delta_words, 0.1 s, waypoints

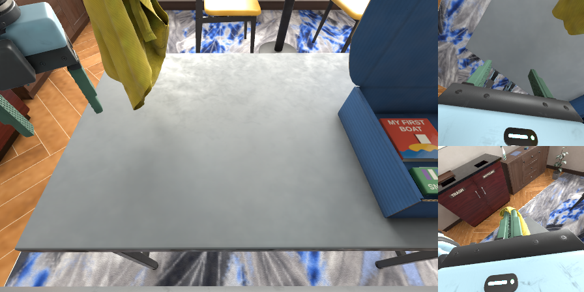R -161 -76 420, -75 41 52, 57 -1 82, 2. L -218 214 207, -1 100 0, 87 1 49, 79. Base. Head 0 54. Camera 413, 0 81 58, 100 0 0

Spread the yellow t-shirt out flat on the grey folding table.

R right 21 down 45 near 18 tipnear 3 tipright 4 close 2 L right 0 ccw 1 B500500500 E500495
